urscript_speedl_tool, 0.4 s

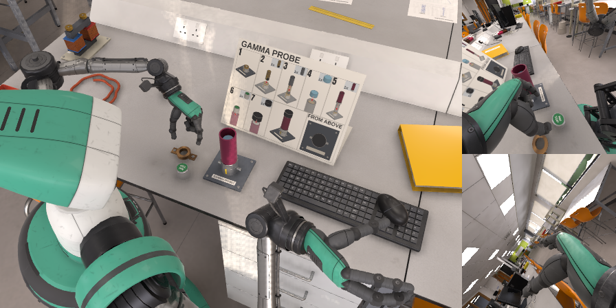R 232 581 262, 98 -17 2, 0 -10 -99, 96, tips 15 -12 123, 21 106 124, 4 106 125, -13 107 122, -28 104 102. L -165 878 775, -12 91 -40, -94 3 34, 43, tips 15 -7 124, 15 -87 125, 6 -43 74, -10 -40 66, -21 -39 59. Base. Camera 1019, -3 78 63, 100 4 0

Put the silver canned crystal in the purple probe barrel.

speedl(in_tool([0.000, 0.000, 0.000, 0.00, 0.00, 0.00]), a=5) # right
rq_move(0) # right
set_thumb([0.000, 0.000, 0.000]) # right
set_index([0.000, 0.000, 0.000]) # right
set_middle([0.000, 0.000, 0.000]) # right
set_ring([0.000, 0.000, 0.000]) # right
set_little([0.000, 0.000, 0.000]) # right
speedl(in_tool([-0.030, 0.028, 0.129, 0.05, 0.20, -0.16]), a=5) # left
rq_move(139) # left
set_thumb([0.000, 0.000, 0.000]) # left
set_index([0.000, 0.000, 0.000]) # left
set_middle([0.000, 0.000, 0.000]) # left
set_ring([0.000, 0.000, 0.000]) # left
set_little([0.000, 0.000, 0.000]) # left
set_base([0.000, 0.000, 0.000])
